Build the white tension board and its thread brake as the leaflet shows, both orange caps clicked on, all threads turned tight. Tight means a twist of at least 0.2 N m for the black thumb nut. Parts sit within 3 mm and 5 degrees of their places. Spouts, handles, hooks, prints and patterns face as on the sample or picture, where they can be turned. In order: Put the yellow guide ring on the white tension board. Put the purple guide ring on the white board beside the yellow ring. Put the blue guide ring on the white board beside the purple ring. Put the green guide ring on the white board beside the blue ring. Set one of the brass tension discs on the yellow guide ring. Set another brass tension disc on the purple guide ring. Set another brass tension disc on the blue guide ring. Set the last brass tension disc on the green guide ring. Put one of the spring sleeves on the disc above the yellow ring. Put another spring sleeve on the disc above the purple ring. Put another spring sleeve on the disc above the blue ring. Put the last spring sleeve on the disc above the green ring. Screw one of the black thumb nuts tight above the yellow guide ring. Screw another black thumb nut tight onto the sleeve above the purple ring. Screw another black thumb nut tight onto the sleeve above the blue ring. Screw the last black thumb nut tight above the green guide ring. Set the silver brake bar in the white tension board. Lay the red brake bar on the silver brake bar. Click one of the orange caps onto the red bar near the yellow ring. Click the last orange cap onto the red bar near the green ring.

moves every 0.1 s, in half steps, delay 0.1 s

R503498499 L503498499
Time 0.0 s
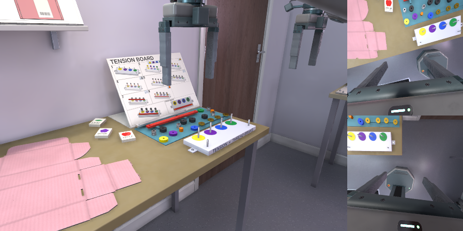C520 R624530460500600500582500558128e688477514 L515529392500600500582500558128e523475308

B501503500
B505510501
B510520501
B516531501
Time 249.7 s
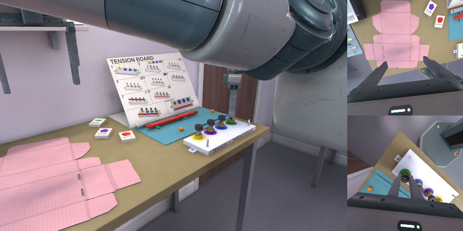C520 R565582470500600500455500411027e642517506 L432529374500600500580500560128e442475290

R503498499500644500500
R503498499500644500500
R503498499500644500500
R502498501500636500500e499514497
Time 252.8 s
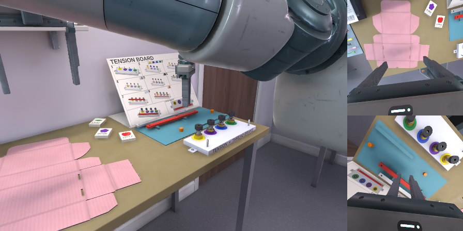C520 R513575482501600500486500401029e596511500 L432529374500600500580500560128e442475290

R384540528501400503500
R403554523501400503500
R436558516501402503500
R466550510501406503500
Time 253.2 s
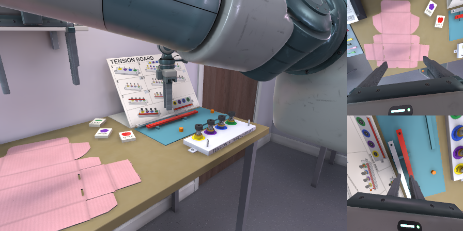C520 R496582486501600499542499409029e580513492 L432529374500600500580500560128e442475290

R490532505501432503500
R499516502501462503500
hold
hold
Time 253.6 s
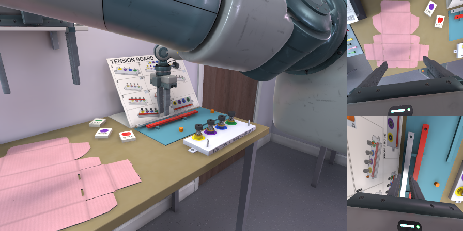C520 R494586486500600500566500425029e579514491 L432529374500600500580500560128e442475290

hold
hold
R504506500
R504516500
R504524500
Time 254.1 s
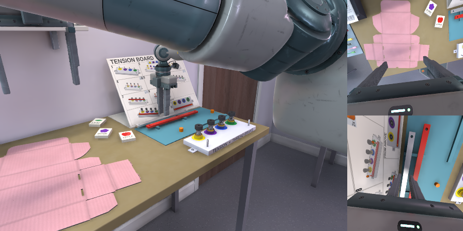C520 R494587486500600500567500426029e579514491 L432529374500600500580500560128e442475290

R504526500
R503518499
R503508499
hold
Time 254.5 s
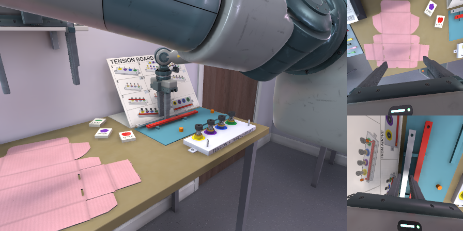C520 R494591486500600500567500425029e579517491 L432529374500600500580500560128e442475290

R503498499500500500471
hold
hold
hold
